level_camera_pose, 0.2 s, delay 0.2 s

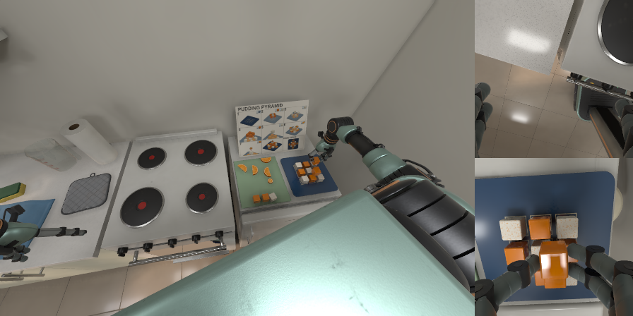R 418 677 488, 0 100 0, 99 0 15, 26, tips 0 -22 145, 12 21 146, -12 21 146. L -567 546 75, 0 100 0, 91 0 41, 126, tips 0 75 145, 12 -74 147, -12 -74 147. Base. Head -24 54. Camera 790, 0 81 59, 100 0 0
R604669372500600500599500515026t500500500i500500500m500500500 L358637269500600500591500541126t500500500i500500500m500500500 B500500500 E500500

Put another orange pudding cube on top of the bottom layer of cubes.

R605670372500600500599500515011t500502499i500498500m500498499
